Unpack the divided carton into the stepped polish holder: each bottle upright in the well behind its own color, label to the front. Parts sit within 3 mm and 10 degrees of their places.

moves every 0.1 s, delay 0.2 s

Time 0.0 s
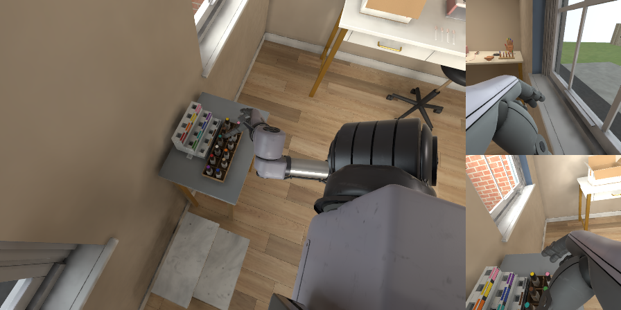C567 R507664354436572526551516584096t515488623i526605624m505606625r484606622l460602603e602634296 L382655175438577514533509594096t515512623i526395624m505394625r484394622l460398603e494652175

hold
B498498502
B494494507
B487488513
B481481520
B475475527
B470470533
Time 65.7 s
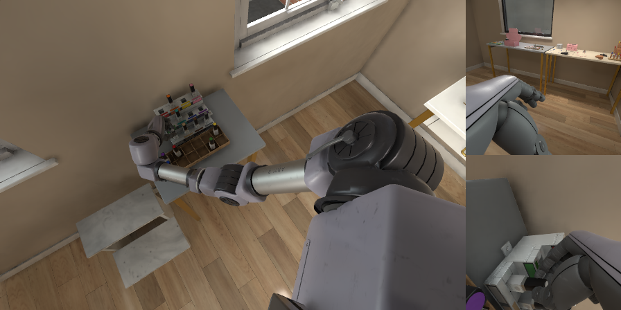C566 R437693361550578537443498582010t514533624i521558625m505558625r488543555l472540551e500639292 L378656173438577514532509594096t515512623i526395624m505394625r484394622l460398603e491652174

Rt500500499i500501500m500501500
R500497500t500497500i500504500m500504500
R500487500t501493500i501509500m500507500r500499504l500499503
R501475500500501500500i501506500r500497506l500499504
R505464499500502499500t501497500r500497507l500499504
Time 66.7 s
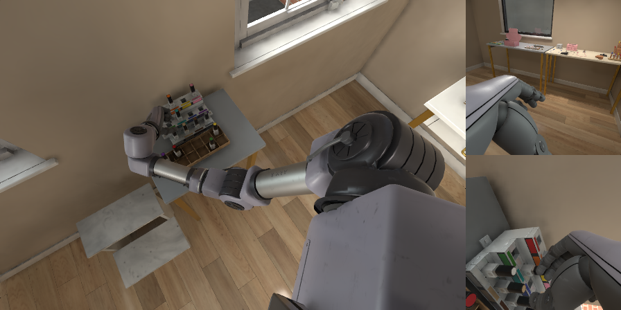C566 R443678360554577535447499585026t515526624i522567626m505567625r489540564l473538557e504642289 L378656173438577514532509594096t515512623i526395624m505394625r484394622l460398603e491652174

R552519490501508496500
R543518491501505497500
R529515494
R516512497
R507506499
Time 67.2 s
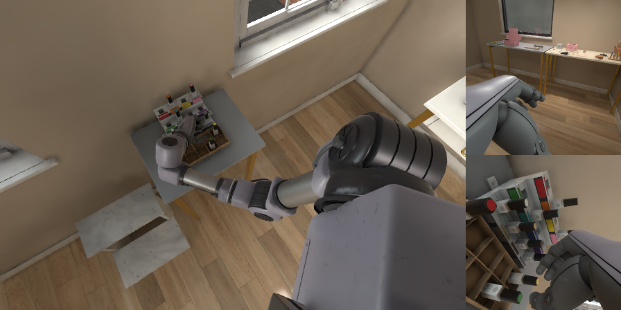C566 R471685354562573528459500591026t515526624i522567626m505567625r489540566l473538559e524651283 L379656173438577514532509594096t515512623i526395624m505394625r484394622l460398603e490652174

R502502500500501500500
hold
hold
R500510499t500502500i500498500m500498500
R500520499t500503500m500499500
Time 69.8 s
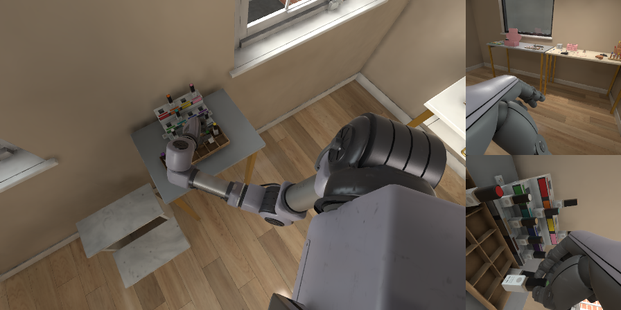C566 R473682354558573536446500584009t514534624i521558626m505559625r489540561l473538556e529652281 L378656173438577514532509594096t515512623i526395624m505394625r484394622l460398603e491652174

R476485510499465500500r500501497l500501498
R475488511499465500500
R475491511499465501500
R475492511499466501500r500501499l500501498
R474491512499465501500
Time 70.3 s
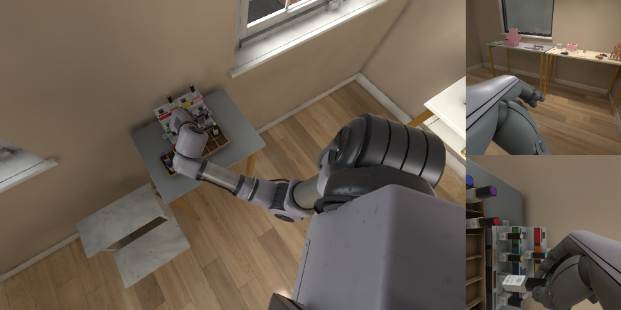C566 R459673360527574562407502537009t514534624i521558626m505558625r488541557l473539553e536653283 L378656173438577514532509594096t515512623i526395624m505394625r484394622l460398603e491652174

R474491513498465501500
R474492514498465501500i499486494r500502499l500501499
R473495515498465501500
R472499515497467501500
R475509514497475501500
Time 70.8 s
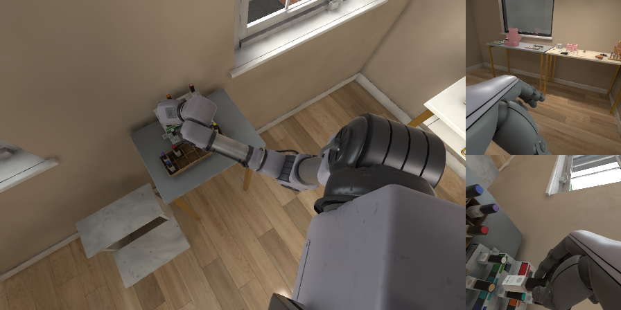C566 R444669366484575564403502474009t514534624i521558626m505558625r488543556l472540551e542650304 L379656173438577514532509594096t515512623i526395624m505394625r484394622l460398603e491652174

R480519512498483501500
R489522506
R497519502
R500512500
hold
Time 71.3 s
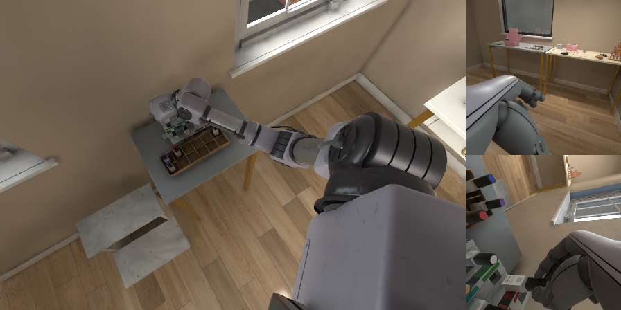C566 R433675371463576554417500444009t514534624i521558625m505558625r488543555l472540551e538644319 L378656173438577514532509594096t515512623i526395624m505394625r484394622l460398603e491652174

R500500501500499500500
hold
R500500500500500500500
R500500499499501500500
R500501499496502499500
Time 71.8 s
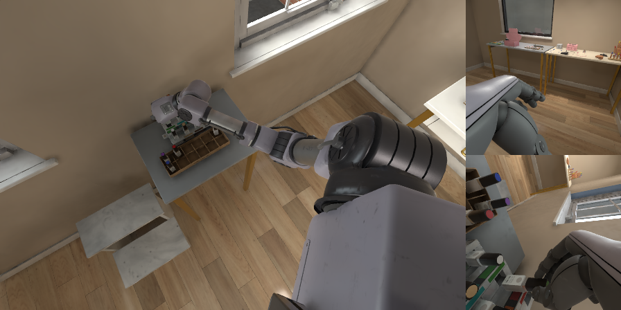C566 R433677371463576553418499443009t514534624i521558625m505558625r488543555l472540551e538644319 L379656173438577514532509594096t515512623i526395624m505394625r484394622l460398603e491652174

R500503499494503499500
R499504500495502499500
R500506499
R500506500
R500506500
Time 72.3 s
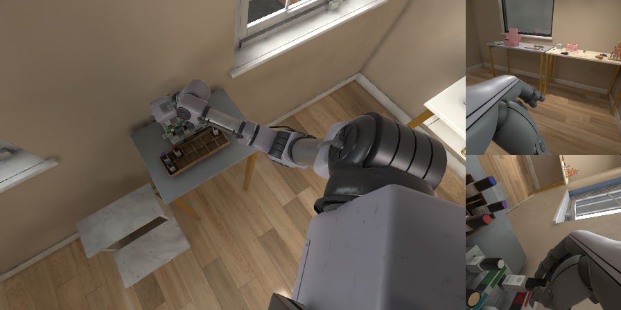C566 R433679371466580549416497446009t514534624i521558625m505558625r488543555l472540551e537643319 L378656173438577514532509594096t515512623i526395624m505394625r484394622l460398603e491652174

R500505500
R500506500t504521492i499485494m500491496
R501506500
R500506500
R500505500
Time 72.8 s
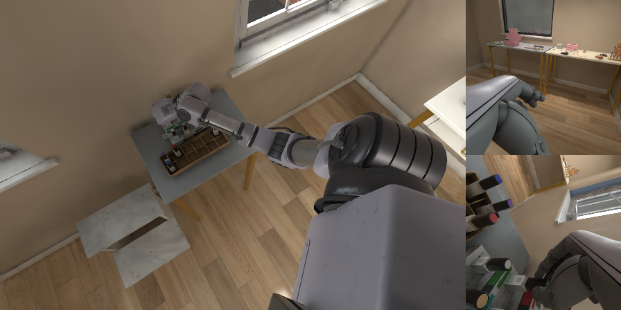C566 R433682370466580549416497446009t515534624i521558625m505558625r488543555l472540551e536644319 L378656173438577514532509594096t515512623i526395624m505394625r484394622l460398603e491652174

hold
R500501500
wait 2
Rt502514496i499490497m500494498
R500502500t500503499i500498499m500499499
Rt500499500i500501500m500501500
hold
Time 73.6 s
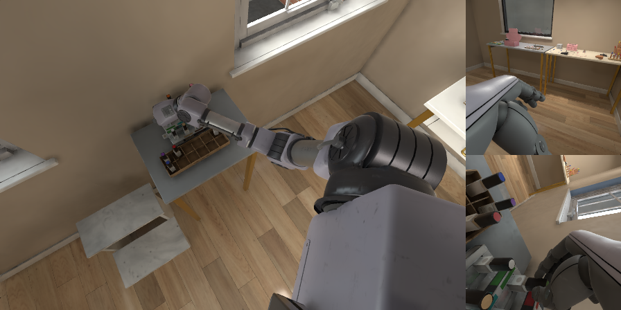C566 R433684370466580549416497446009t515534624i521558626m505558625r488543555l472540551e536644318 L378656173438577514532509594096t515512623i526395624m505394625r484394622l460398603e491652174

Rt501500500i500501500m500501500
R500499500t500499500i500501500m500501500
R500491500t500497500i500504500m500504500
R500480500t500493500i501508500m500506500r500498504l500499503
R501468498501499501500t500495500i501506500r500499505l500499504
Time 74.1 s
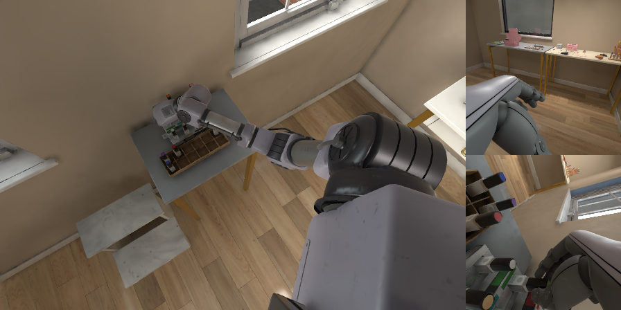C566 R433684370466580549416497446014t515532624i522560626m505560625r488543555l472540551e536644318 L378656173438577514532509594096t515512623i526395624m505394625r484394622l460398603e491652174

R503464494502497501500t500498500r500499505l500499504
R507477483504494502500r500499506l500499505
R510496473505491503500m500501500l500499504
R514519463506488504500r500499504l500499504
R516531459507487504500r500499502
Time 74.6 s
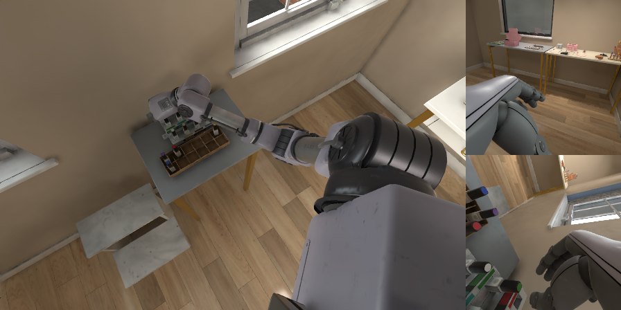C566 R434670367462578550418497442025t515527624i522567626m505566625r488542561l473539555e540643320 L378656173438577514532509594096t515512623i526395624m505394625r484394622l460398603e491652174

R515534462506489503500r500499502
R512531468504492502500
R507524478
R504517488
R502509495
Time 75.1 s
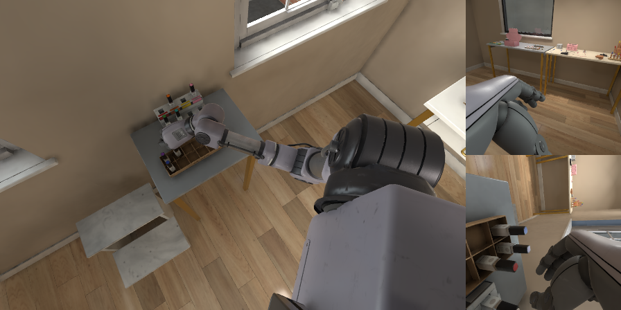C566 R441684348448570549431500427025t515527624i522567626m505567625r489540566l473538559e553649307 L378656173438577514532509594096t515512623i526395624m505394625r484394622l460398603e490652174

R501503499500499500500
R500500500
R500500500500500500500
hold
R500502500t500501500i500498499m500498500
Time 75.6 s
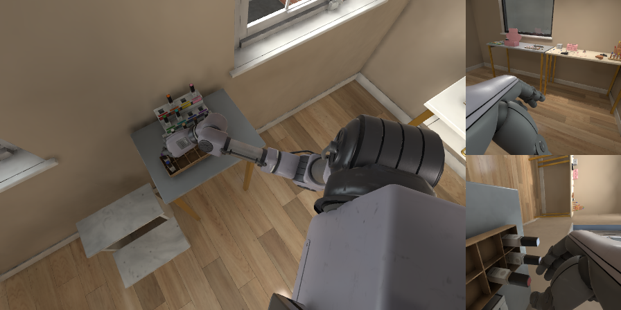C566 R442688344447569549432500426025t515527624i522567626m505567625r489540566l473538559e554650303 L378656173438577514532509594096t515512623i526395624m505394625r484394622l460398603e491652174

R500510500t501503499i500497499
R500518500t501509498i500494499m500496499r500500498l500500499
R500518500t500501500i500501500m500499500r500500499l500499500
R500512500t500505499i500499500m500497499l500500499
R500506500t500496502i500502501m500501501r500500501l500500501
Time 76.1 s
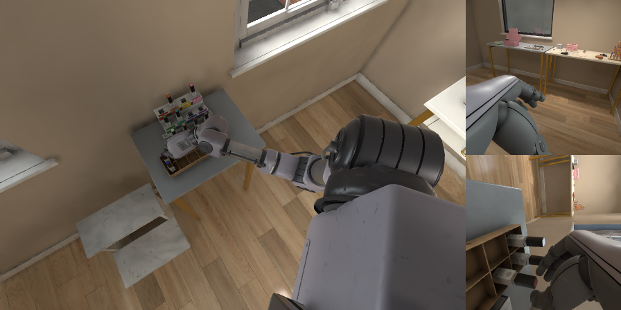C566 R442692344447569549432500427019t515530623i522564625m505565625r489540566l473538559e553650302 L378656173438577514532509594096t515512623i526395624m505394625r484394622l460398603e491652174

Rt500497501
hold
hold
Rt500502500i500497500m500498500
R500501500t500506500i499494500m500494500
Ri499494500
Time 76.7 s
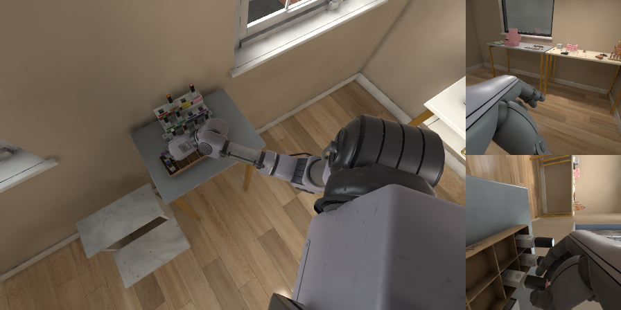C566 R442696344447569549432500427021t515529624i522565626m505565626r489540566l473538560e553650302 L378656173438577514532509594096t515512623i526395624m505394625r484394622l460398603e491652174

Rt500505500i499493500m500494500
Rt500500499i500498499m500494499
Rt501509497i500494498m500496498r500500499l500500499
Rt502519493i499491496m500494496r500500497l500500497
R500498500t503526491i499488496m500492495
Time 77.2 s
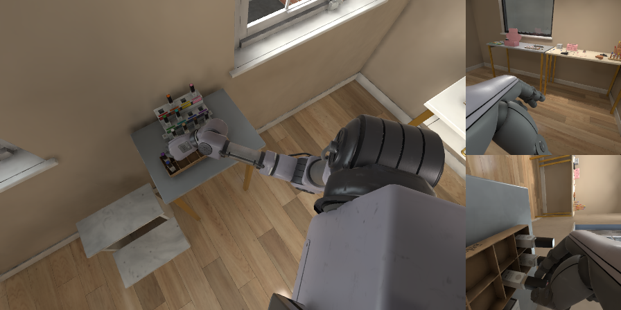C566 R442696344447569549432500427012t515531625i521559626m505558626r489540566l473538560e553650302 L378656173438577514532509594096t515512623i526395624m505394625r484394622l460398603e491652174

R500490500m500491495r500500497
R500479501t503523491i499488495r500500497l500500498
R499464503499502500500t503521492i499487495m500490495l500500498
R496451506499504500500r500500497l500500498
R491447517499506499500r500501497l500500498
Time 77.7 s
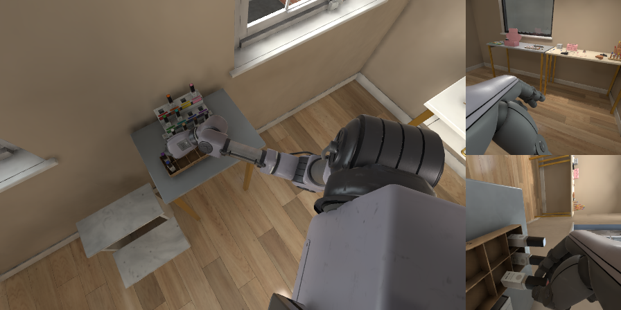C566 R442690345447570549432500427009t515535624i522559626m505558625r489540561l473538556e553650303 L378656173438577514532509594096t515512623i526395624m505394625r484394622l460398603e491652174

R486450530499507499500
R481460543498508499500r500501498l500501498
R478468551498509499500
R476476553499509499500r500501498l500501498
R478484549499508499500
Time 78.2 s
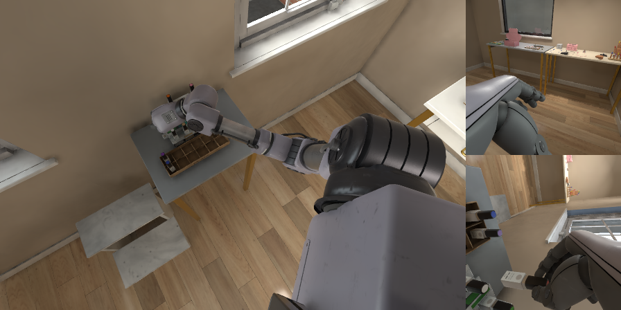C566 R436665360455572553423499436009t515534624i522559626m505558625r488541558l473538553e547646315 L379656173438577514532509594096t515512623i526395624m505394625r484394622l460398603e491652174

R483500538499505499500
R489514526500503500500r500501499l500501499
R495521513
R499520503
R500512499
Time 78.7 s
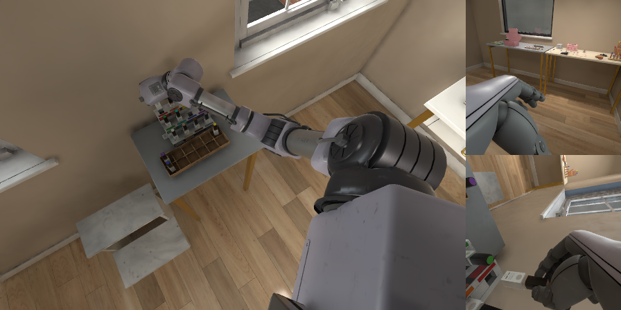C566 R427663381461573556417499444009t515534624i522559626m505558625r488542556l472539551e531639326 L378656173438577514532509594096t515512623i526395624m505394625r484394622l460398603e491652174

R500505499
hold
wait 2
R500502500500501499500
R499504499499503499500
R499505499
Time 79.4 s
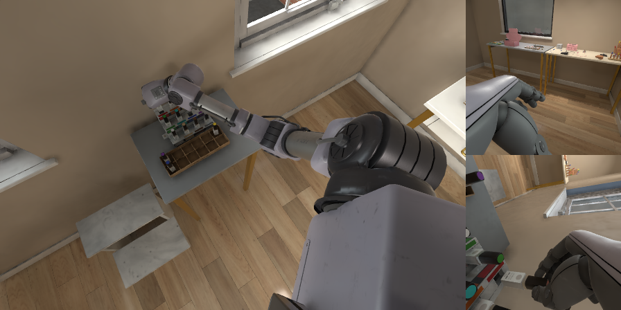C566 R427668381461573556417499444009t515534624i522559626m505558625r488543555l472540551e531639325 L378656173438577514532509594096t515512623i526395624m505394625r484394622l460398603e491652174

R500505500
R501506501
R500506500
R500506500
R500506500
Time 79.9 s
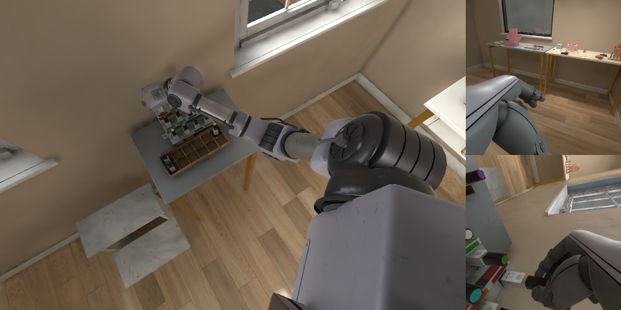C566 R427670381463574557416499446009t515534624i522559626m505558625r488543555l472540551e530640323 L378656173438577514532509594096t515512623i526395624m505394625r484394622l460398603e491652174

R500506500
R500506500
R500505500
hold
hold
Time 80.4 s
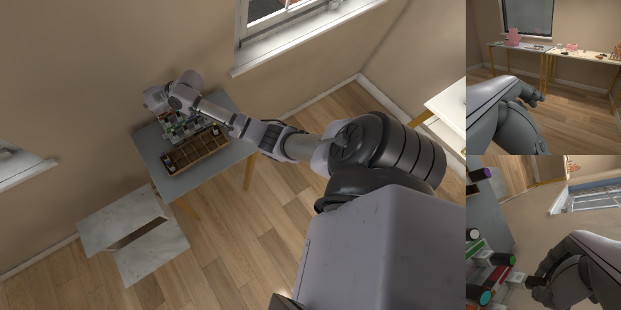C566 R427673381463574557416499446009t515534624i522559626m505558625r488543555l472540551e530640323 L378656173438577514532509594096t515512623i526395624m505394625r484394622l460398603e491652174

Rt501514495i499491497m500494497
R500502500t500503499i500498499m500498499
Rt500499500i500501500m500501500
hold
Rt501500500i500501500m500501500
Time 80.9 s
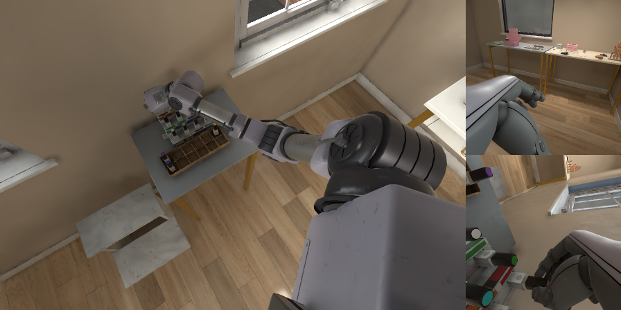C566 R426674381463574557416499446011t514533624i522560626m505559625r488543555l472540551e530641322 L378656173438577514532509594096t515512623i526395624m505394625r484394622l460398603e491652174

R500499500t501500500i500501500m500501500
R500491500t501497500i500504500m500504500
R500480499t500493500i501507500m500507500r500499504l500499503
R500468497500499500500t500494500i501505500m500506500r500499505l500499504
R502462493t500497500r500499506l500499505
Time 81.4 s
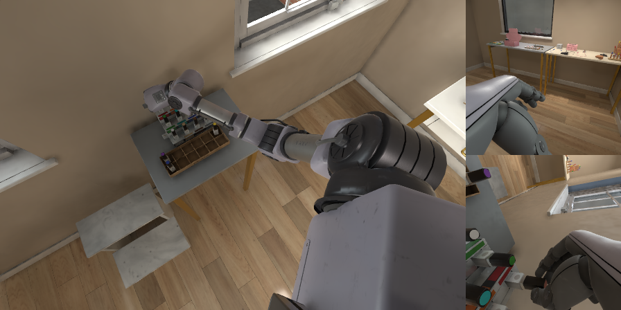C566 R427672380463574557416499446017t515531624i522563626m505562625r488543556l472540551e530640323 L378656173438577514532509594096t515512623i526395624m505394625r484394622l460398603e491652174

R505474481500498500500r500499506l500499505
R507492468500496500500r500499505l500499504
R509514456500495500500r500499504l500499503
R511525451501495500500
R512531448500495500500
